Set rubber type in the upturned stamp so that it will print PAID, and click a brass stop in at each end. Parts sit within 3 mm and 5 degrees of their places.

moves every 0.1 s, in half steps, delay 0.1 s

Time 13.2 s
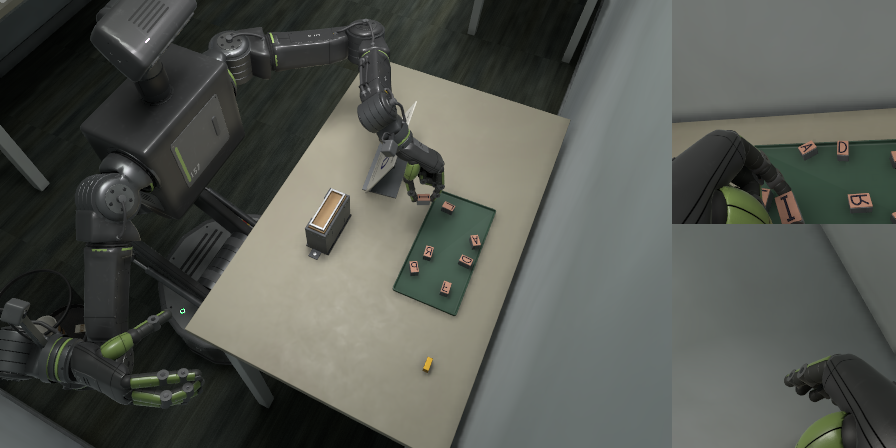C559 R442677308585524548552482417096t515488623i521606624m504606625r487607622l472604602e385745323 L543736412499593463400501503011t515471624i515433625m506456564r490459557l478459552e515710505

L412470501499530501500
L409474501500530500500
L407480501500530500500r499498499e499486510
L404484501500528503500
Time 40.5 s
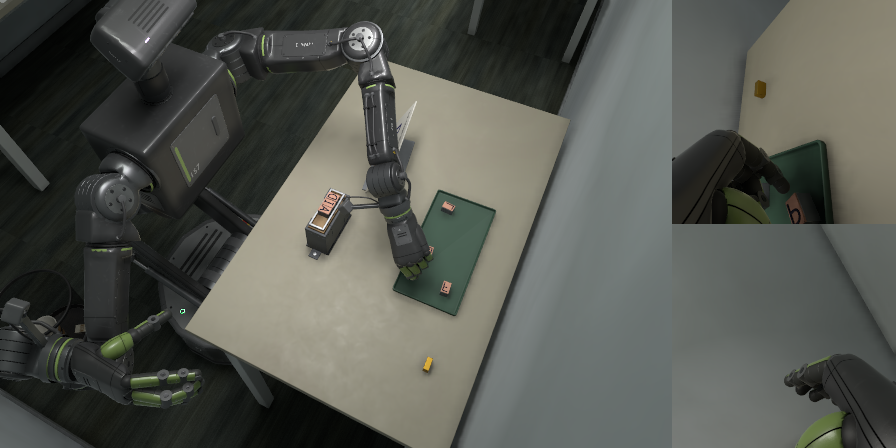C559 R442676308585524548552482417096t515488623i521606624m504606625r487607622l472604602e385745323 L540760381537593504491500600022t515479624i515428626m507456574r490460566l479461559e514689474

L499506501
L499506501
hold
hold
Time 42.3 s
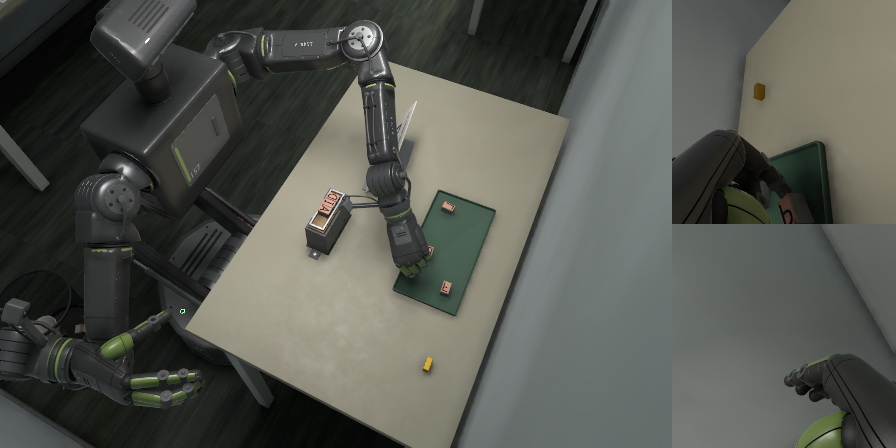C559 R442677308585524548552482417096t515488623i521606624m504606625r487607622l472604602e385745323 L539758381537593501494501600013t515473625i515435626m507456569r490460561l479460555e514688476

L462454527473546493500
L449454532473550488500m500500497r500499498l500499498
L442456533477550480500
L438460532484550476500m500500497r499499498
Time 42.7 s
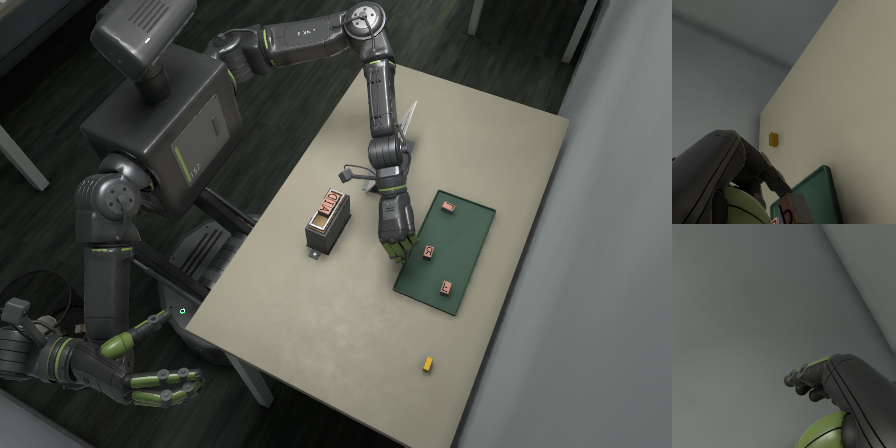C559 R442676308585524548552482417096t515488623i521606624m504606625r487607622l472604602e385745323 L533750384538590477521516596013t515473624i515435626m507456566r491460559l479460553e515689492

L441464529497550475500
L445470528507552476500m500499498r499499499l500499499
L449474526514556480500
L455476523515558484500
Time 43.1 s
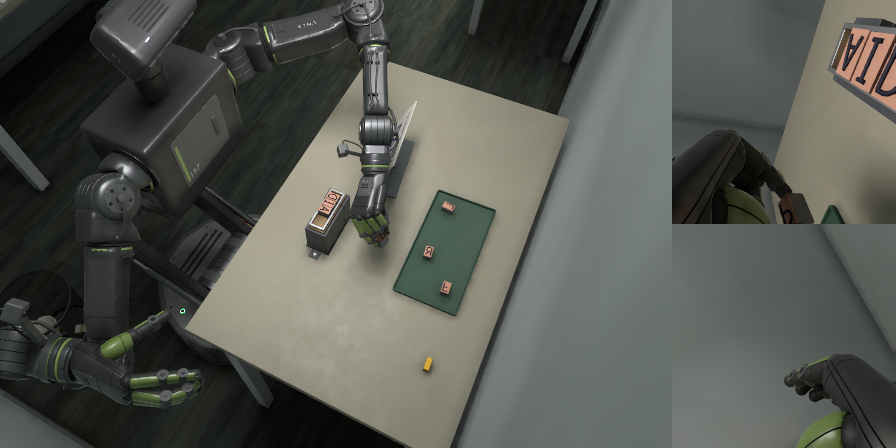C559 R441676308585524548552482417096t515488623i521606624m504606625r487607622l472604602e385745323 L519741390540580455562513577013t515473624i515435626m507456563r490459557l479459552e515693503

L459478522517560488500r500498499l500499499
L462480519517560491500e505506472
L462480519517560494500e505496460
L462482519517560497500e504492456
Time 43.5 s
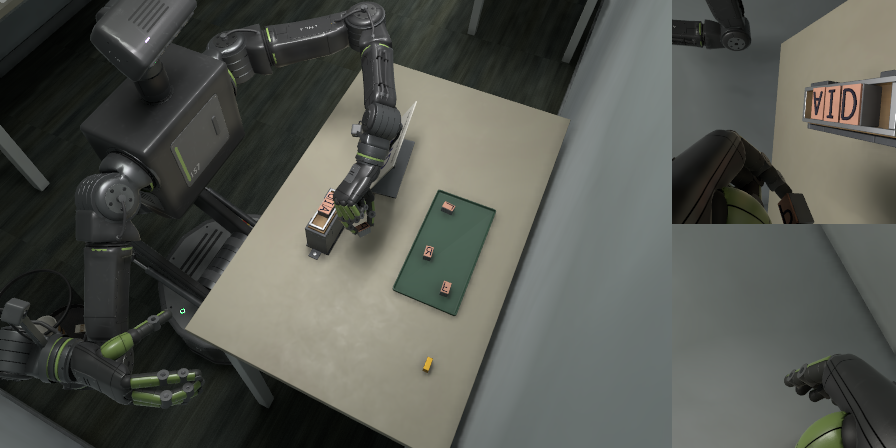C559 R442676308585524548552482417096t515488623i521606624m504606625r487607622l472604602e385745323 L510737394527582449590498544013t515473624i515435626m507455562r490457556l478458551e516697501

L462484519516558498500
L461482520517560500500
L456484522518558501500
L458488520518554504500
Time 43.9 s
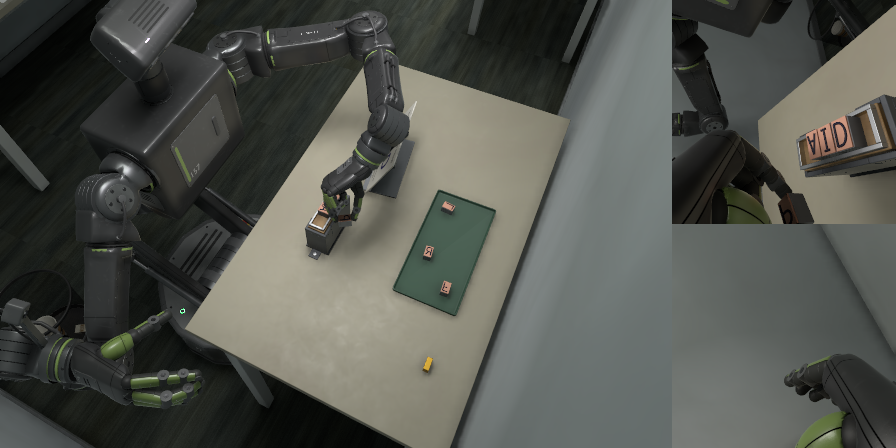C559 R442677308585524548552482417096t515488623i521606624m504606625r487607622l472604602e385745323 L500733398505588452600494500013t515473624i515435626m507455562r490457556l478458551e516696491

L462490516517546505500e495492445
L468496513513536504500e495494456
L475502512507526501500e497500472
L482504510504518501500e497500486
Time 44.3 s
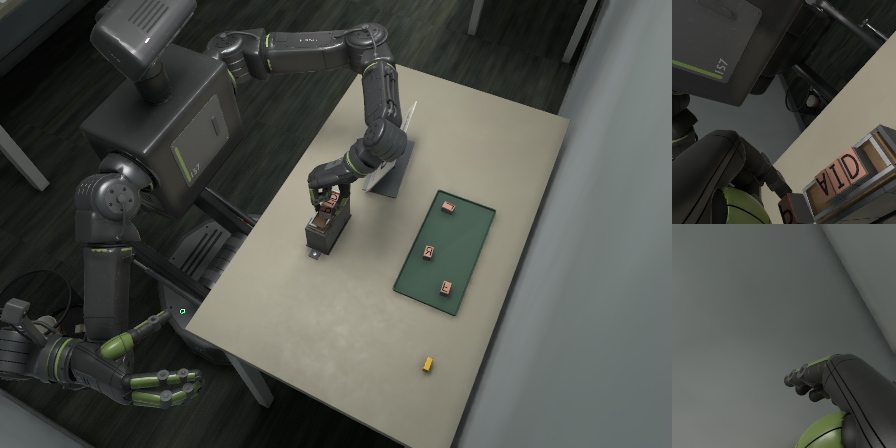C559 R442676308585524548552482417096t515488623i521606624m504606625r487607622l472604602e385745323 L491732402488592464594499465013t515473624i515435626m507455562r490457556l478458551e516695480

L490506507501510501500
hold
hold
L500500503500500500500
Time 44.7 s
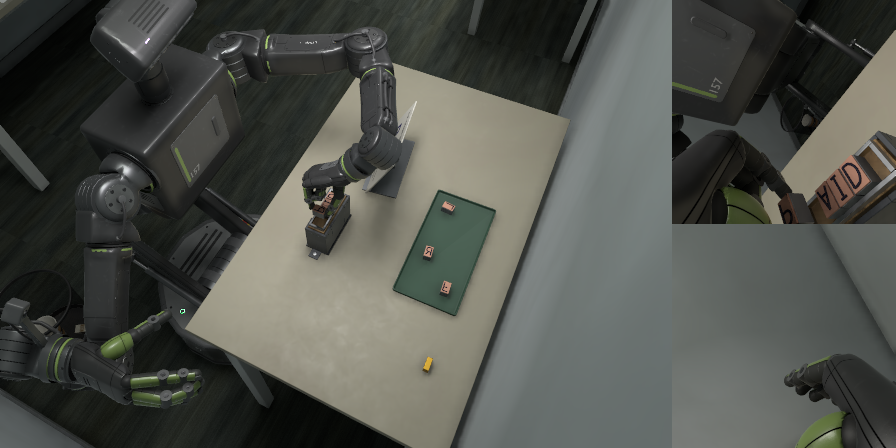C559 R442676308585524548552482417096t515488623i521606624m504606625r487607622l472604602e385745323 L489733403484593467590500456013t515473624i515435626m507455562r490457556l478458551e515695478

hold
hold
L499506504501502499500
L499516504501504499500
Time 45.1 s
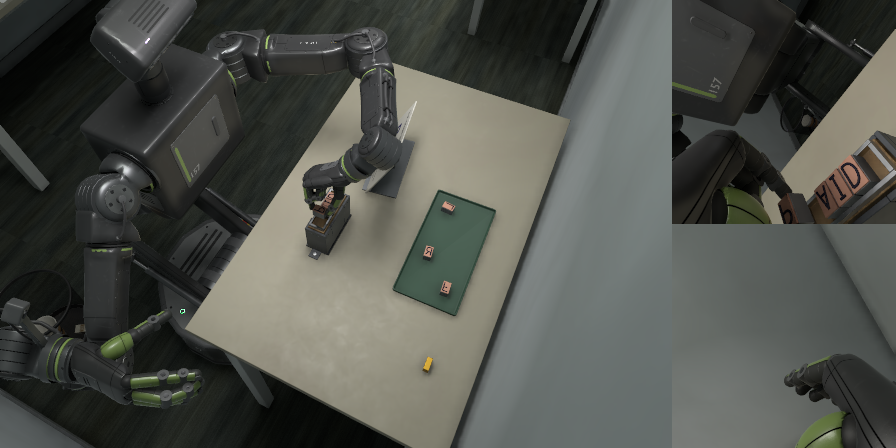C559 R442676308585524548552482417096t515488623i521606624m504606625r487607622l472604602e385745323 L489733403484593467590500456013t515473624i515435626m507455562r490457556l478458551e515695478

L500518506
L500516506
L500512506499500499500
L500510506
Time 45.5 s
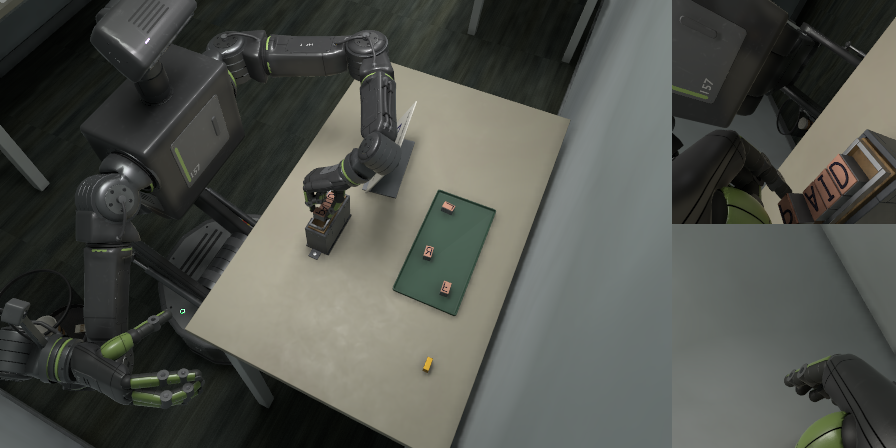C559 R442677308585524548552482417096t515488623i521606624m504606625r487607622l472604602e385745323 L489737403483593468589500455013t515473624i515435626m507455562r490457556l478458551e516697477

L501508504
L500506503
L500506503
L499508504
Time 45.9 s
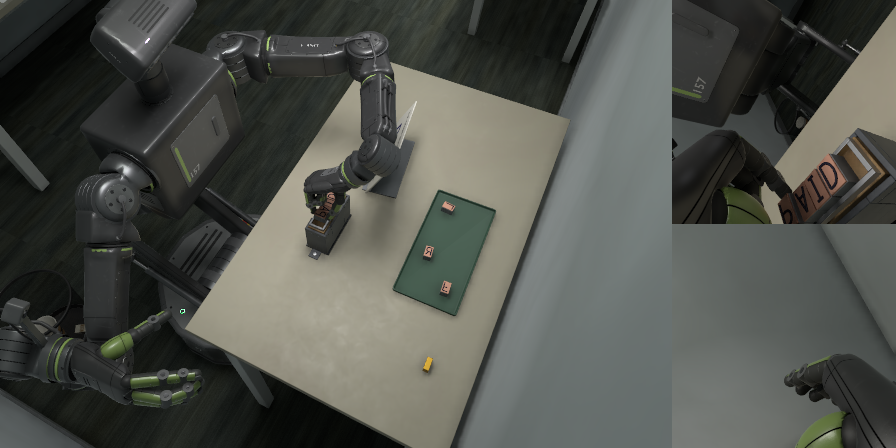C559 R442676308585524548552482417096t515488623i521606624m504606625r487607622l472604602e385745323 L489739404484593467589499455013t515473624i515435626m507455562r490457556l478458551e516698478

L499508504
L500504503t500488497
L499502501
hold
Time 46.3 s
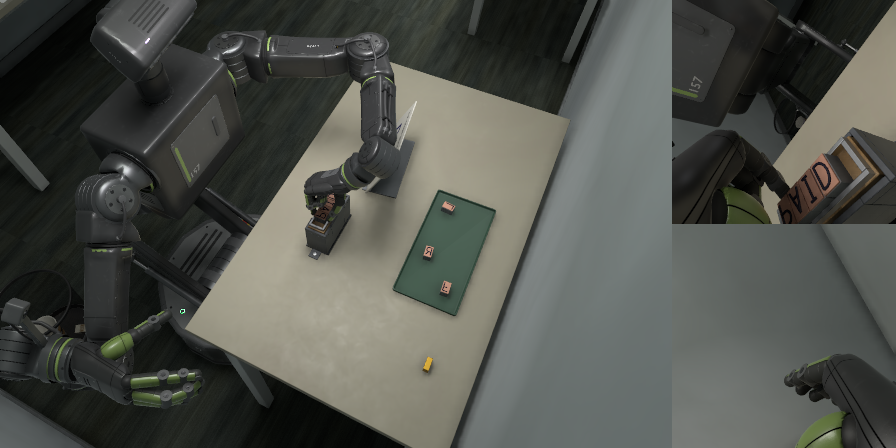C559 R442676308585524548552482417096t515488623i521606624m504606625r487607622l472604602e385745323 L489741404484593467589499455013t515473624i515435626m507455562r490457556l478458551e516699478

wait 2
Ri499500500m500493500r500499500
Ri497500500m500467494r500480501l501492504
Ri495500500m501444473r501448487l503463506
Ri495500500m502449457r502437457l507439486
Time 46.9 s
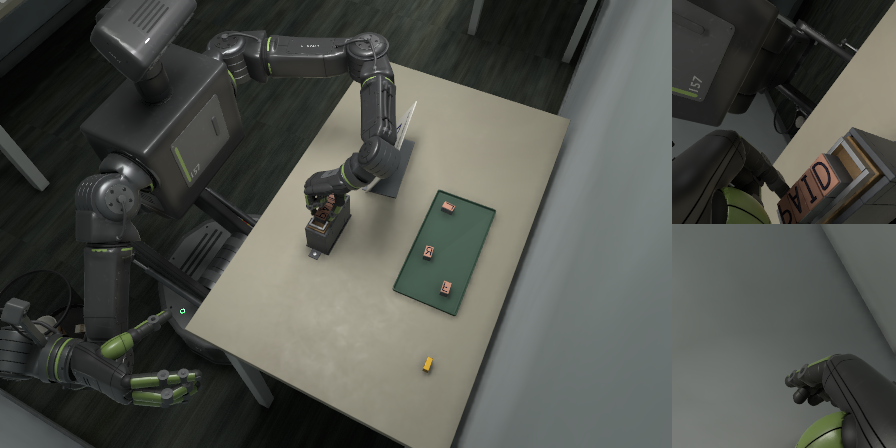C559 R442676308585524548552482417092t515488623i519606624m504584623r487594623l472599605e385745323 L489741404484593467589499455013t514473624i515435626m507455562r490457556l478458551e516699478

Rm501472460r502457447l506446460
Rm501492478r502485460l505473455
Rm501498493r501499486l501496473
Rm500499494r500500498l500500491
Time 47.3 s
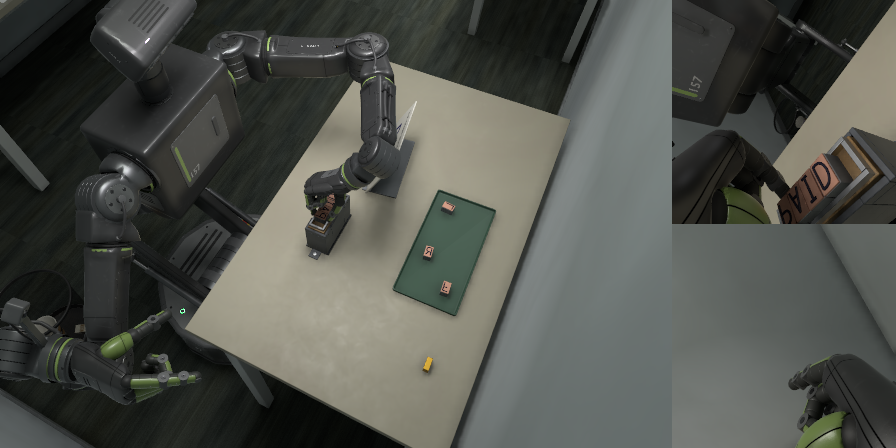C559 R442676308585524548552482417072t515488623i515605624m506544580r490540572l479538572e385745323 L489741404484593467589499455013t514473624i515435626m507455562r490457556l478458551e516699478

Rr500500498
Rt500503501i500494501m500500497r500501497l500500496 Lt501490497i502510497
R506502506499502501500t500512502i500483502 L499500501t500496499i501504499
R516510507t500511501i500483501 Lt500501500i500499500
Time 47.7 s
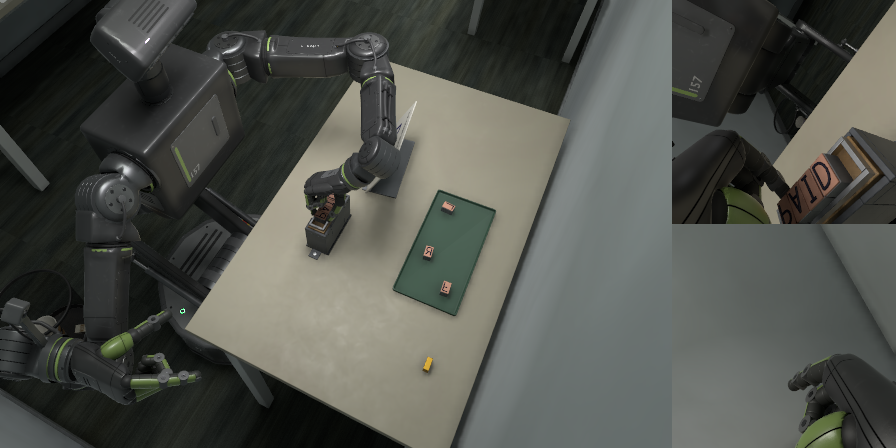C559 R442676308585524548552482417071t515488623i515604624m506543574r490540568l479538562e385745323 L489741404484593467589499455013t514473624i515435626m507455562r490457556l478458551e516699478

R536522512497506506500t500513500i500487500 L500498503t500503500i500497500
R554534516496512510500t500509500i500489500 L500496503t500504500i500495500
R568544519494516511500t500511500i500494500 L500488503t501511500i500487500m500501504r500502504l500502503
R579552522495518514500t500513500i500495500 L500478503t501508500i500490500m500502507r500501503e499484499
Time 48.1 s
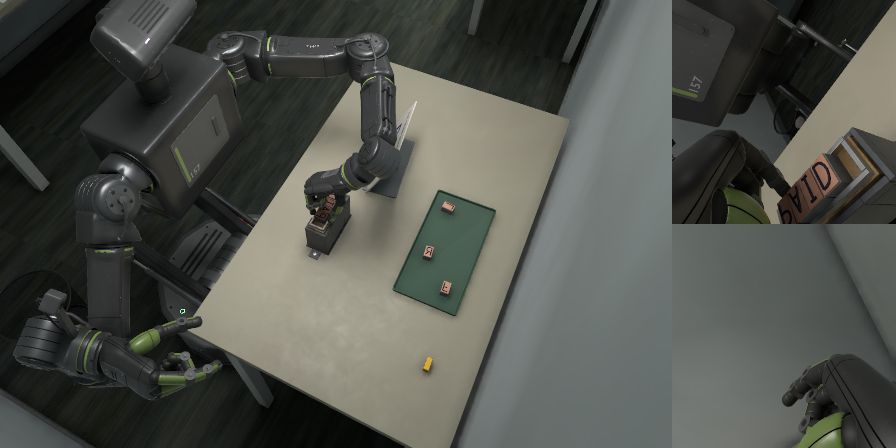C559 R451683310586530541547483414044t515505625i515583625m506544574r490541566l479539560e385748325 L489741404484593468589499455019t514477624i515431626m507455562r490457556l478458551e516699478

R582554522495520517500t500502500i500497500e511512511 L504468510497484500500m499501508r500502507l501502506e502478524
R581554523495522520500t501519498i502477497m500500498r500500498l500500499e514504503 L510462518493464499500t500501500i500499500m499501507r500500504l501500504e504480559
R581552526496524521500t500502500i500497500m500500499r500499500l501500500e521494495 L522460532493448499500m500500505r500500504l501500502e503484586
R577548524495526523500t500502500m500500501e531486491 L532464542496440501500m500500503r500500502l500500502e496486599
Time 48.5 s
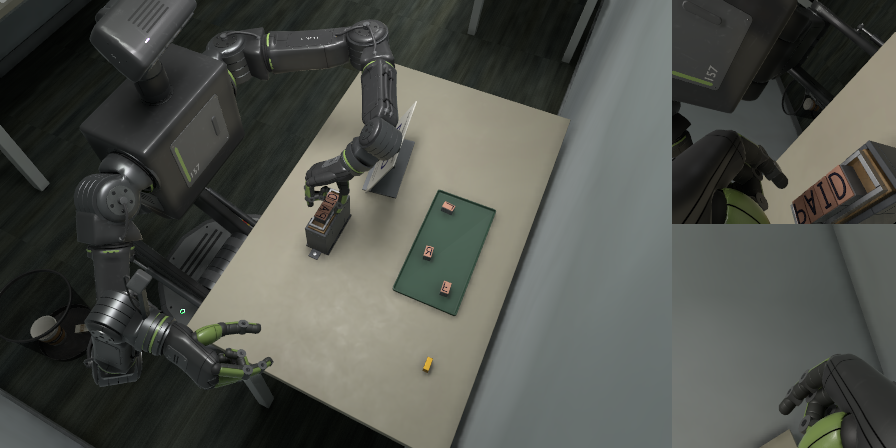C559 R469696314586543527536485408023t516519624i516569625m506544573r490541565l479539559e387751327 L491734406491592462596498471030t515484624i515422626m506457572r490459562l478460556e516696485

R574546522495526523500m500500501r500500501l500500501e547480490 L537470545497436506500r500500502e490490602
R572546520497526523500e561480492 L536476543497436509500e486494598
R571546519499526524500e564470492 L534478542500436511500r500501501l500500501e479498591
R571546522500528525500e564456489 L533480541502436516500r500501501l501500501e474498584
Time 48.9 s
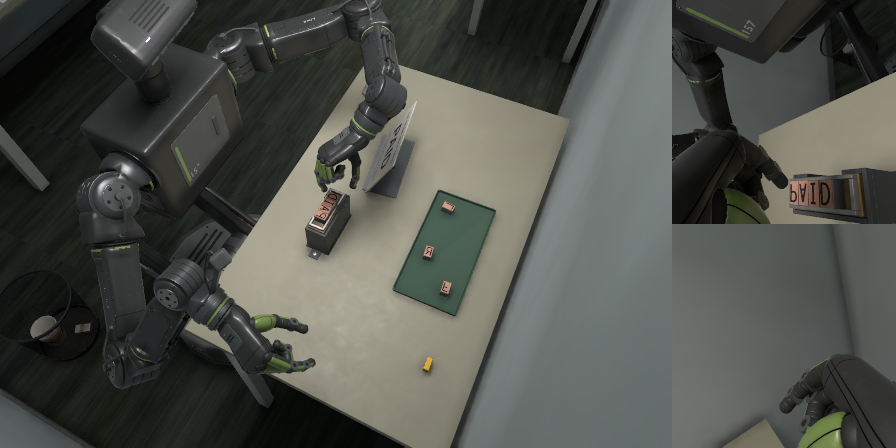C559 R486708317581557509519487403029t515516625i515577625m506544574r490540566l479539560e397747325 L500728415506591460598502519030t515484624i515422626m506457574r490458564l478460558e514693506

R570546520503528525500e566452492 L533482538502438518500e471500575
R568546519503526525500e574454499 L533484535502438521500r500501501e473502568
R570546520503526525500e576452505 L533484535503440525500l500501501e471504561
R570546520505526524500e578448512 L533484535503442528500r500500501e471504556
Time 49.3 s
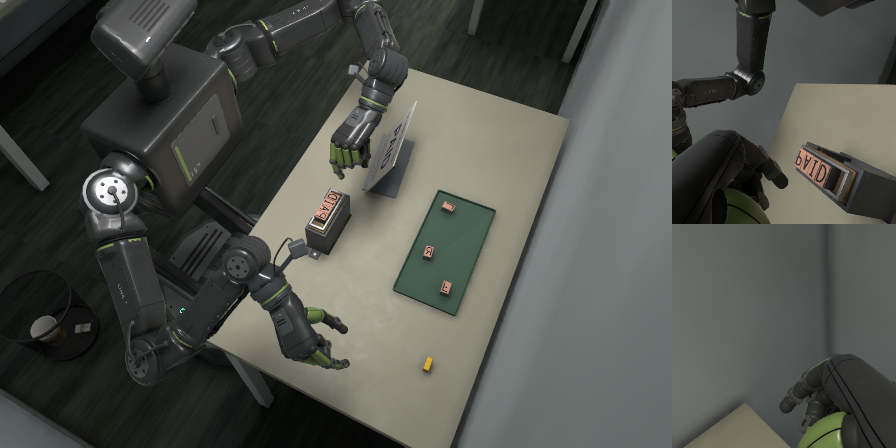C559 R500719320570572494500491400029t515516625i515577625m506544574r490540566l478539560e412738324 L507725423510593465577515562030t515484624i515422626m506457574r490460566l479460559e508693523

R572550520506526523500e577446519 L534486536503442531500e470500548
R574552519507524521500e580446527 L533486535505444532500e474502544
R575554517509524520500e581446537 L534486536506446534500
R577558519509524520500e581450548 L536486538508446535500
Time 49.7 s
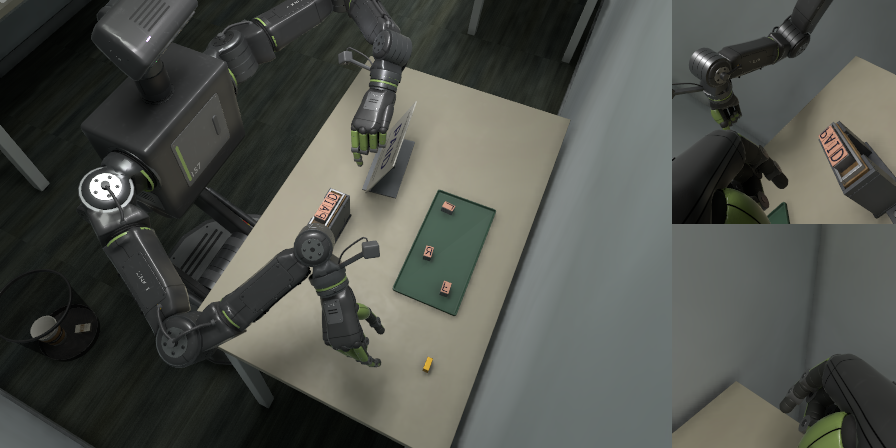C559 R516730323555582485481495402029t515516625i515577625m506544574r490540566l478539560e429726328 L515722432500595470539528588030t515484624i515422626m506457574r490460566l478461560e502694534

R578560517510522518500e581450560 L537488536509448534500
R578562517510520515500e580454573 L539488538510448535500
R569558515509516514500e573466583 L539486541510448532500
R560554513509512511500e565474588 L539486541513450530500
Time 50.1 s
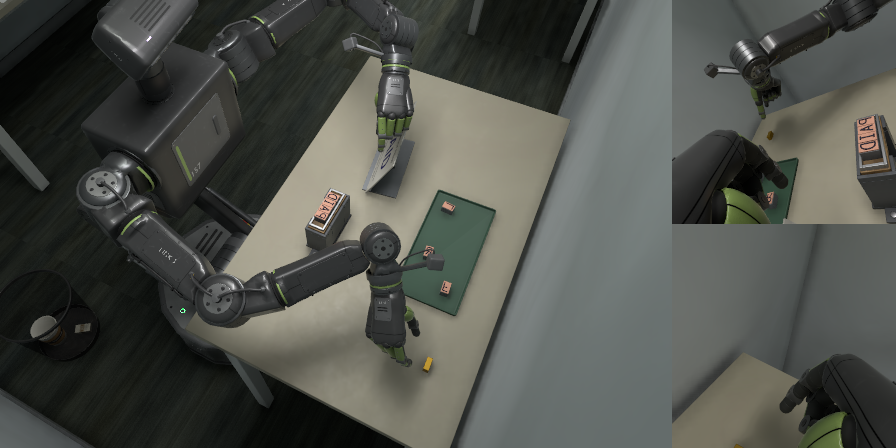C559 R533744327541590483465498406029t515516625i515577625m506544574r490540566l478539560e447715341 L523720440485595473493526596030t515484624i515422626m506457574r490460566l478461560e497694540

R545546511507510507500e553478586 L540486542513448527500
R534536508504508504500e544484584 L544486546516444524500
R520526505503504503500 L544486549519444521500
R509516503503502503500 L546484548520448517500
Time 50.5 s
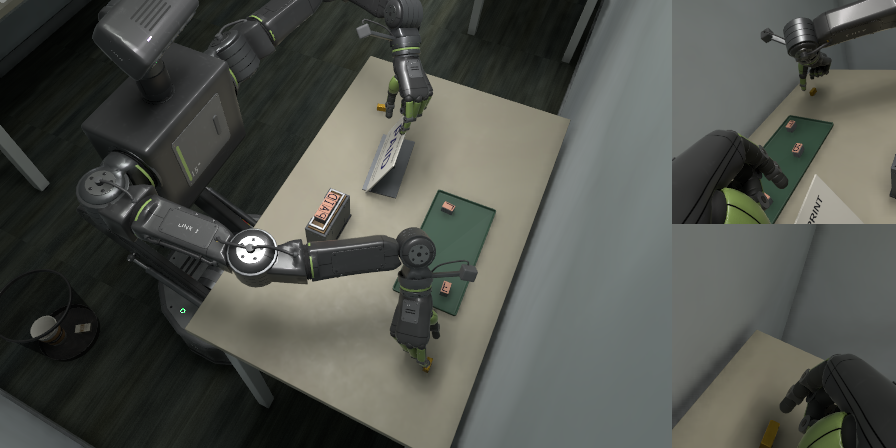C559 R543753329534592483458499409029t515516625i515577625m506544574r490540566l478539560e459710360 L532717451477594475452511587030t515484624i515422626m506457574r490460566l478461560e493693544

R500510500 L536486538514458511500
R497504500 L523490525506472506500
L510496513501486501500
hold
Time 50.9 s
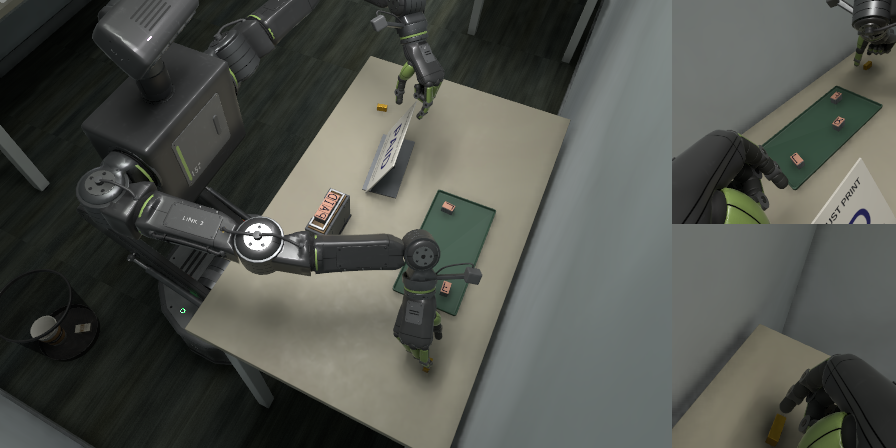C559 R544755329533593484458500409029t515516625i515577625m506544574r490540566l478539560e462710366 L540715458475594476430500571030t515484624i515422626m506457574r490460566l478461560e492692545

L499498501
L497498500500500500500
hold
hold
hold
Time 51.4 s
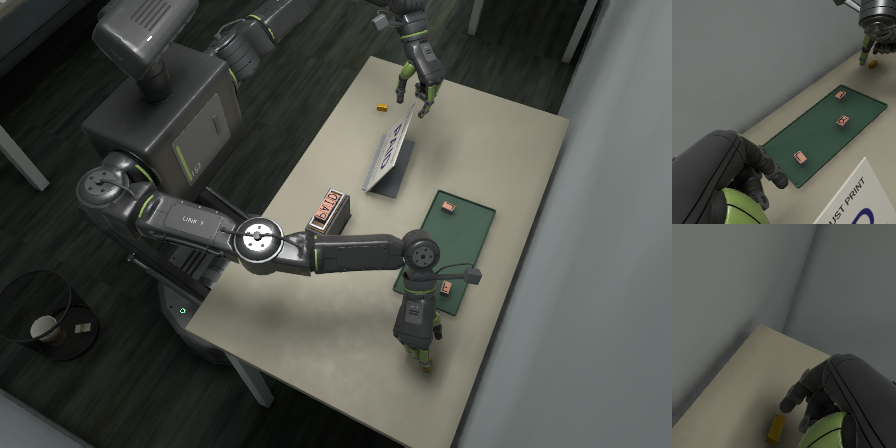C559 R544755329533593484458500409029t515516625i515577625m506544574r490540566l478539560e462710366 L540715459476594475429500570030t515484624i515422626m506457574r490460566l478461560e492692546

hold
R493496499 L496496496
R493494499
hold
L496498499
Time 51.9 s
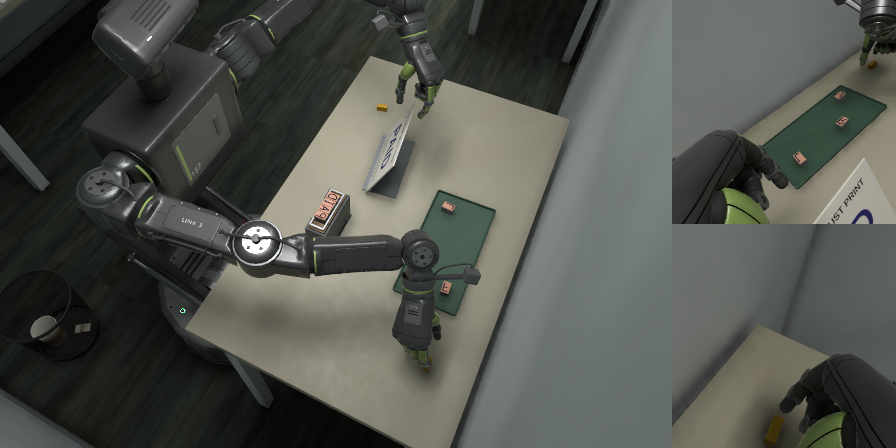C559 R543754328533593484458500409029t515516625i515577625m506544574r490540566l478539560e461710364 L540715458476594475429500570030t515484624i515422626m506457574r490460566l478461560e492692545

hold
R497498500
R494502494501502499500
R491504486
R490508479499504499500
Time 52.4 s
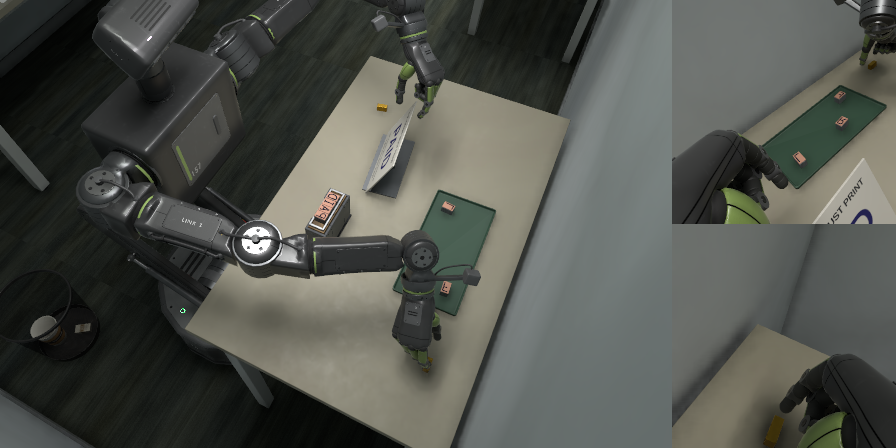C559 R543755328534593484457500410029t515516625i515577625m506544574r490540566l478539560e461710364 L540715458476594475429500571030t515484624i515422626m506457574r490460566l478461560e492692546

R488514478499506499500
R490518485
R493522493
R494522497
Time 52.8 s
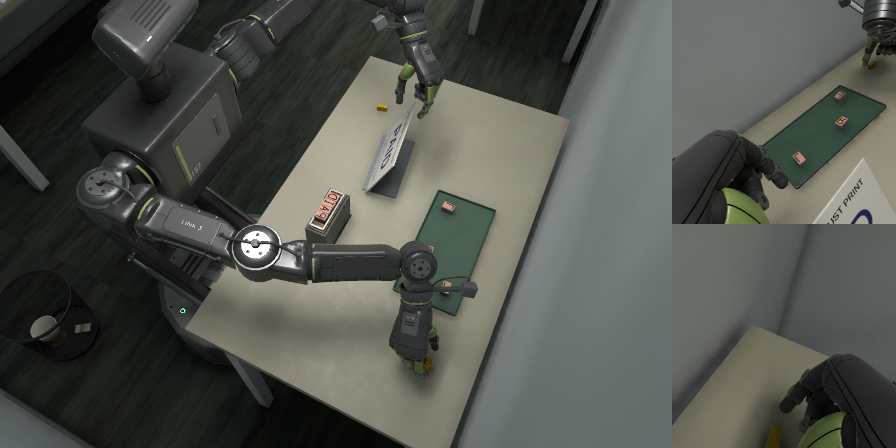C559 R542758324534593483454500411029t515516625i515577625m506544574r490540566l478539560e461712363 L540715458476594475429500571030t515484624i515422626m506457574r490460566l478461560e492692546

R496518499
R497510500
R497506500
hold
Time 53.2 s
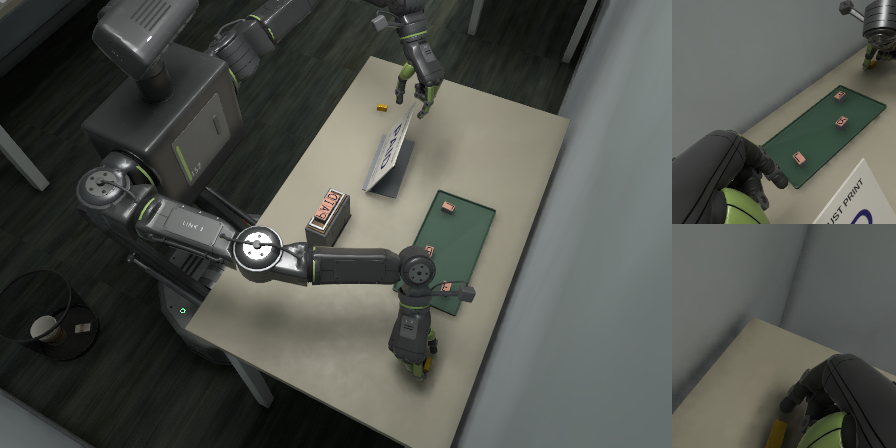C559 R542762324534593483455500411029t515516625i515577625m506544574r490540566l478539560e461714364 L540715458476594475429500571030t515484624i515422626m506457574r490460566l478461560e492692546

R497500500
hold
hold
Rt500506500i500496500
Ri500495500
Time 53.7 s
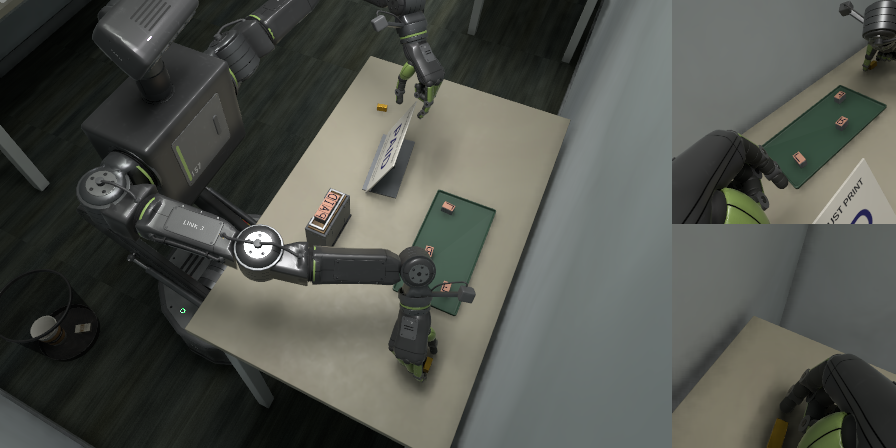C559 R542763324534593483455500411029t515516625i515577625m506544574r490540566l478539560e461714364 L540715458476594475429500571030t515484624i515422626m506457574r490460566l478461560e492692546

Rt500506500
Rt500505500i500495500
Rt500505500i500496500
Rt500505500i500495500
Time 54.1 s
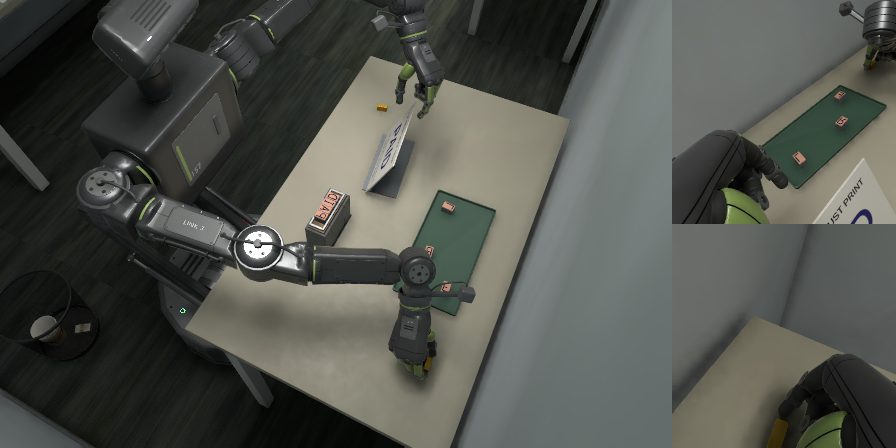C559 R542763324534593483455500411020t515523625i515572625m506543574r490540566l478539560e461714364 L540715458476594475429500571030t515484624i515422626m506457574r490460566l478461560e492692546

Rt500505500i500495500
Rt500505500i500495500
Rt500502500i500499500
Rt500506498i500495498m500500499r500500499l500500499
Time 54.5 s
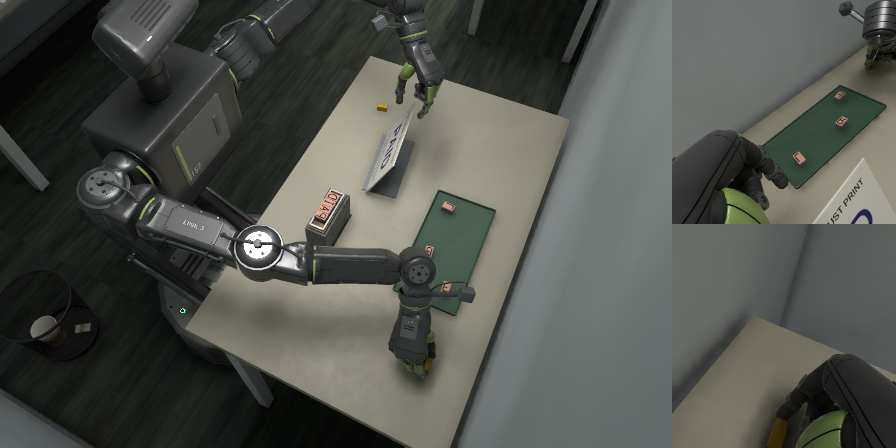C559 R542763324534593483455500411013t516527625i515567626m506543574r490540566l478539560e461714364 L540715458476594475429500571030t515484624i515422626m506457574r490460566l478461560e492692546

Rt500510497i501491497m500500497r500500497l501500497
Rt500511497i501489497
R494496500m500500497r500500497l501501497
R494486500t501511497i501489497m500500497r500500497l501500497
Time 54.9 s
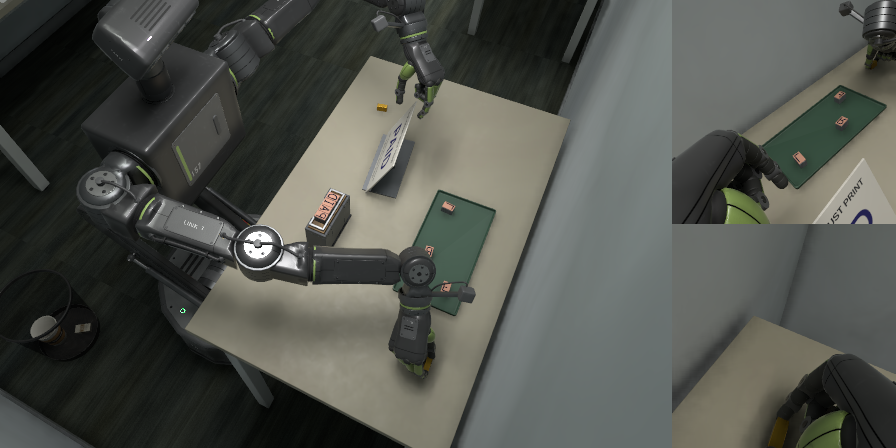C559 R542763324534593483455500411012t515528624i515567625m506544572r490540564l479539558e461714364 L540715458476594475429500571030t515484624i515422626m506457574r490460566l478461560e492692546

R496474501501498499500m500500497r500500497l501500498
R489464514501492499500m500500497r500500497l500500498
R479460530500486500500
R472458540500482500500m500500497r500500497l500500498
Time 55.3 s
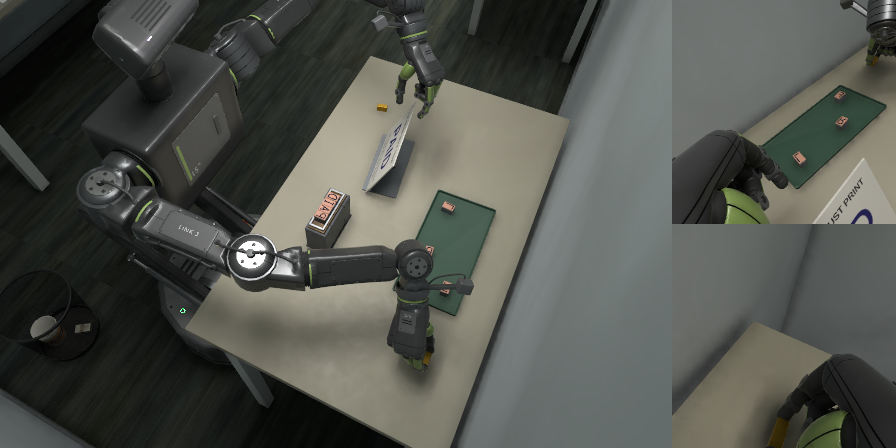C559 R540757326535592484458500409012t515529624i515567625m506544568r490540560l479539554e459713358 L540715458476594475429500571030t515484624i515422626m506457574r490460566l478461560e492692546

R464458557500474500500
R458458571500468500500m500500497r500501498l500501498
R453458580503462500500
R450458585503456500500e465474455
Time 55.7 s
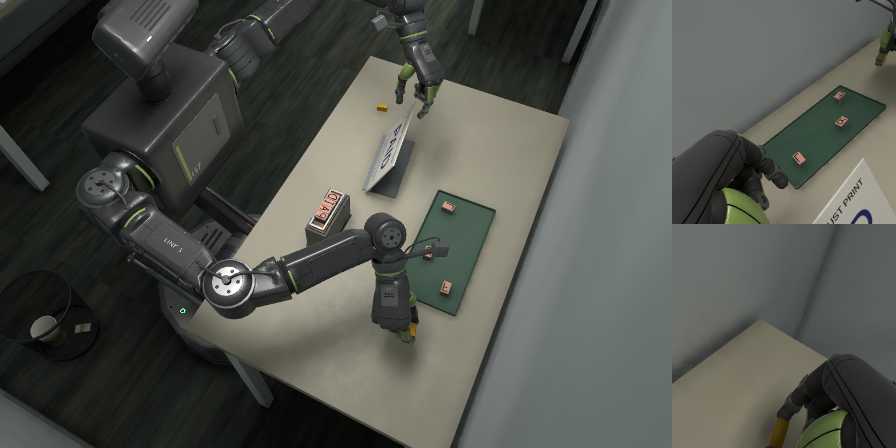C559 R533749340537592491478500402012t515529624i515567625m506544565r491540558l479540552e451710345 L540715458476594475429500571030t515484624i515422626m506457574r490460566l478461560e492692546

R449462587500450500500m500501498r499501499l500501499e464460459 Le501500499
R449466587500446500500e468468466
R452468584501444501500e468480469 Le500498500
R453470585503442500500r500501499
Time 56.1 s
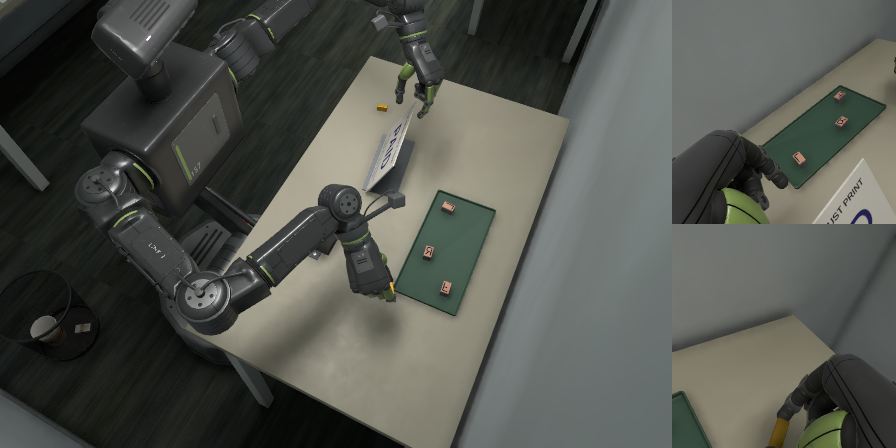C559 R522742359538592505515499401012t515529624i515567625m506545563r490541557l478541551e443704335 L540715458476594475429500571030t515484624i515422626m506457574r490460566l478461560e492692546

R453470585503442500500
R452470587501442501500
R452474587500444500500
R452474590501446499500
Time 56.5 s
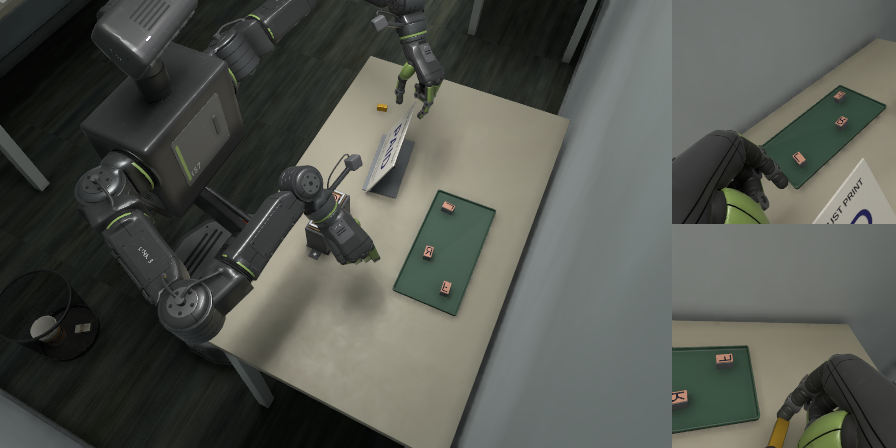C559 R512736379531593521555500417012t515529624i515567625m506545562r490542556l478541551e437701331 L540715458476594475429500571030t515484624i515422626m506457574r490460566l478461560e492692546

R450476591503450500500
R449478593501456501500
R452482587500462500500
R456488580501470499500
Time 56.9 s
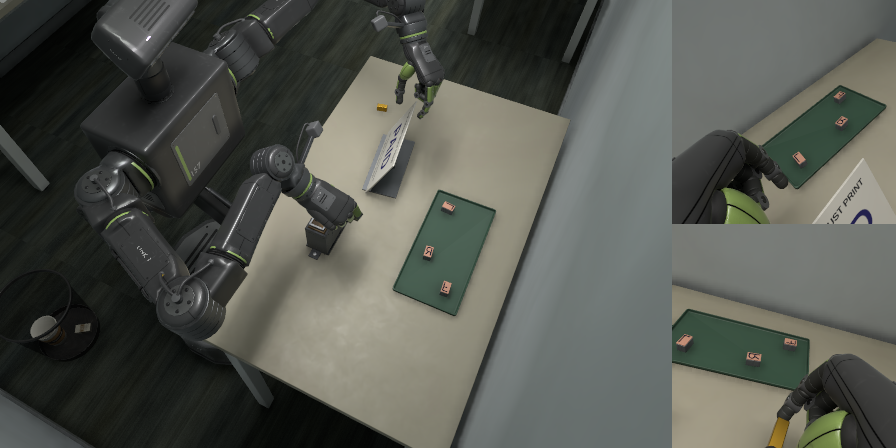C559 R501732400522593531581500441012t515529624i515567625m506545562r490542556l478541551e438699331 L540715458476594475429500571030t515484624i515422626m506457574r490460566l478461560e492692546

R465494564503478500500
R474500544501484501500
R485502524500490500500
R492504511
